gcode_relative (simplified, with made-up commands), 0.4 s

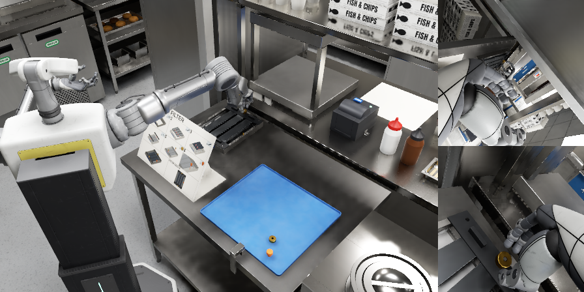R 565 -778 939, -1 -1 -100, 80 -60 -1, 35, tips 14 25 134, 25 76 136, 7 76 135, -11 43 71. L 700 -57 1210, -7 -78 62, 2 63 78, 50, tips 13 -17 134, 26 -84 135, 7 -84 135, -11 -44 71. Base. Camera -1048 -312 2113, 75 -15 -65, -23 -97 -5

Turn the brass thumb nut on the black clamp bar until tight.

T1 G91 G1 X1.4 Y-0.5 Z0.2 A-0.3 B-0.2 C40.0 S35.1
T2 G91 G1 X0.2 Y0.4 Z-0.1
